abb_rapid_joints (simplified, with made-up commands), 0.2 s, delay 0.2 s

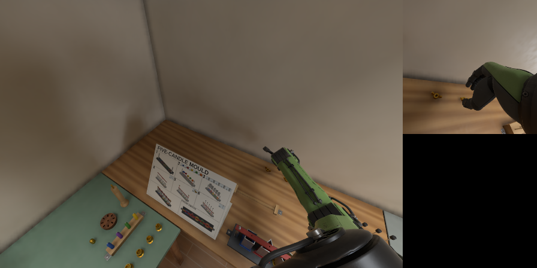R joints 8 42 66 -64 80, 435 -613 919, 6 -10 -99, 15 -98 11, 30, tips 15 24 124, 24 69 126, 7 70 125, -10 40 66. Torso joints 873. Base. Camera 126 -31 1633, 67 -27 -69, -37 -93 0
MoveAbsJ [7.7,42.3,66.3,-63.9,80.1], v10, fine, tool0;
g_MoveTo 30.4;
Set_thumb [15.0,24.3,124.3];
Set_index [23.7,69.5,125.6];
Set_middle [6.6,69.7,125.3];
Set_ring [-10.0,40.2,66.0];
Set_torso [873.2];
Set_base [0.0,0.0,0.0];

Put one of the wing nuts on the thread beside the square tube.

MoveAbsJ [27.9,37.0,37.0,-48.3,66.9], v600, fine, tool0;
g_MoveTo 30.7;
Set_thumb [14.8,23.9,124.2];
Set_index [23.9,68.9,124.8];
Set_middle [6.6,70.3,125.6];
Set_ring [-9.9,40.2,66.1];
Set_base [0.1,0.0,0.0];
